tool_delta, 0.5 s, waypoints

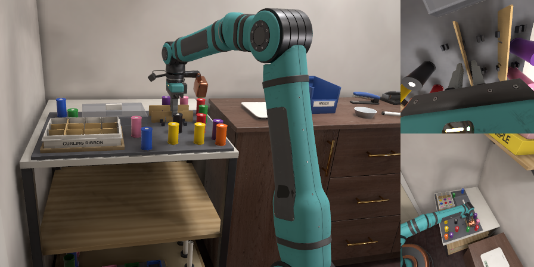R -75 431 1348, 0 100 0, -24 0 97, 20. Camera 481, 2 35 93, 100 -6 0

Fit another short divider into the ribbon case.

R499500506
